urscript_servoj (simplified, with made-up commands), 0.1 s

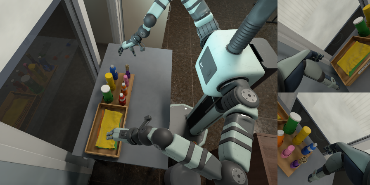R joints 142 33 20 119 32 16 -14, 515 -256 222, 2 0 -100, 99 -11 2, 81, tips 13 -10 103, 18 88 105, 3 89 106, -10 89 102. L joints 100 65 88 105 54 12 -68, 563 277 257, 13 -5 -99, -96 25 -14, 81, tips 13 10 103, 17 -88 105, 3 -90 106, -10 -90 102. Torso joints 804. Base. Camera 500 461 971, -5 -50 -87, -100 7 1
right: servoj([2.4825, 0.5725, 0.3496, 2.0837, 0.5572, 0.2711, -0.2417])
right: rq_move(0)
right: set_thumb([0.013, -0.010, 0.103])
right: set_index([0.018, 0.088, 0.105])
right: set_middle([0.003, 0.089, 0.106])
right: set_ring([-0.010, 0.089, 0.102])
left: servoj([1.7448, 1.1329, 1.5280, 1.8303, 0.9360, 0.2179, -1.1809])
left: rq_move(0)
left: set_thumb([0.013, 0.010, 0.103])
left: set_index([0.017, -0.088, 0.105])
left: set_middle([0.003, -0.090, 0.106])
left: set_ring([-0.010, -0.090, 0.102])
set_torso([0.804])
set_base([0.000, 0.000, 0.0000])

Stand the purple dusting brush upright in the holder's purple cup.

right: servoj([2.5625, 0.6683, 0.2986, 2.1332, 0.5581, 0.2964, -0.3228])
right: set_thumb([0.013, -0.011, 0.104])
right: set_index([0.018, 0.089, 0.104])
right: set_middle([0.003, 0.090, 0.106])
right: set_ring([-0.010, 0.090, 0.102])
left: set_index([0.017, -0.089, 0.105])
left: set_middle([0.003, -0.089, 0.105])
set_base([0.000, 0.000, 0.0001])
